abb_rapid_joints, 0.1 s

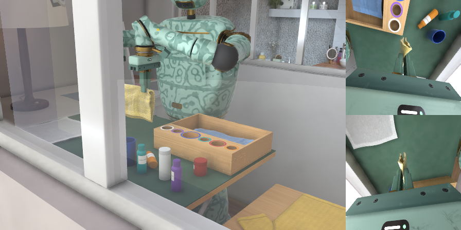R joints 96 22 -75 97 140 -132 33, 458 -71 228, 0 0 -100, -100 -1 0, 6. L joints 94 30 -73 102 142 -134 32, 458 117 226, -1 -1 -100, 100 0 -1, 5. Torso joints 348. Base. Camera 1324 1026 517, -71 -64 -30, -67 74 1
T_ROB_R: MoveAbsJ [96.3,22.1,-75.5,97.3,140.1,-131.9,33.3], vmax, fine, tool0;
T_ROB_R: g_MoveTo 5.9;
T_ROB_L: MoveAbsJ [94.1,29.6,-72.9,101.6,141.6,-134.2,31.7], vmax, fine, tool0;
T_ROB_L: g_MoveTo 5.5;
Set_torso [347.6];
Set_base [0.0,0.0,0.0];

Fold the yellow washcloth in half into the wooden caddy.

T_ROB_R: MoveAbsJ [96.6,22.2,-75.9,98.1,140.6,-131.5,33.9], vmax, fine, tool0;
T_ROB_R: g_MoveTo 7.1;
T_ROB_L: MoveAbsJ [94.4,30.2,-73.3,102.8,142.1,-133.9,32.3], vmax, fine, tool0;
T_ROB_L: g_MoveTo 4.1;
